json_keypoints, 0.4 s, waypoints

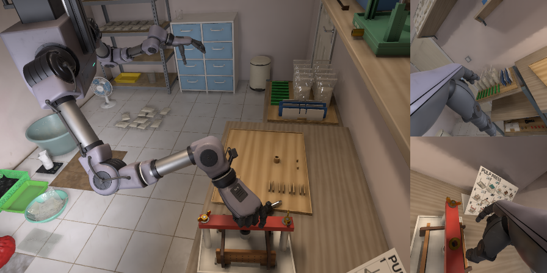R 538 -568 227, 1 0 -100, 64 -77 0, 44, tips 15 6 124, 24 86 126, 5 43 74, -11 40 66, -27 37 60. L 499 380 347, 43 0 -90, -90 0 -43, 96, tips 15 12 123, 26 -105 124, 5 -106 125, -16 -106 122, -40 -102 103. Base. Camera 416 -1012 872, 5 79 -61, 99 -13 -8
{"right": {"points": [537.3, -567.9, 347.3, 517.8, -543.2, 227.2, 558.6, -591.9, 227.3], "thumb": [14.8, 6.4, 124.4], "index": [24.1, 86.5, 125.8], "middle": [5.0, 43.4, 74.0], "ring": [-11.3, 40.3, 65.9], "little": [-27.0, 37.3, 59.5]}, "left": {"points": [447.8, 379.7, 455.7, 446.4, 380.0, 322.4, 551.4, 379.7, 371.8], "thumb": [15.0, 12.0, 123.1], "index": [25.9, -105.4, 124.4], "middle": [5.0, -106.2, 125.3], "ring": [-16.1, -106.3, 121.7], "little": [-39.7, -102.0, 103.2]}, "base": [0.0, 0.0, 0.000]}

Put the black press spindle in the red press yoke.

{"right": {"points": [540.6, -556.1, 347.2, 521.1, -531.5, 227.1, 562.0, -580.3, 227.3], "thumb": [14.6, 6.0, 123.8], "index": [23.8, 86.5, 125.9], "middle": [5.0, 43.2, 73.8], "ring": [-11.4, 40.3, 66.0], "little": [-27.2, 37.3, 59.6]}, "left": {"points": [447.8, 379.9, 455.8, 446.4, 380.2, 322.5, 551.4, 379.9, 371.9], "thumb": [15.0, 11.9, 123.1]}, "base": [0.1, -0.1, 0.000]}
